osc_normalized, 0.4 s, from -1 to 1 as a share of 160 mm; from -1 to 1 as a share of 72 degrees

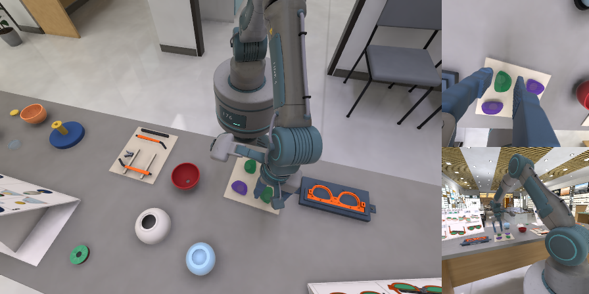R 518 309 55, 6 -14 -99, 23 -96 15, 43. Base. Camera 761 366 644, -45 -33 -83, -54 84 -5

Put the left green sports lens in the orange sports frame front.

[0.011, 0.005, -0.023, -0.008, 0.014, 0.013, 0.05, 0.000, 0.000, 0.000]
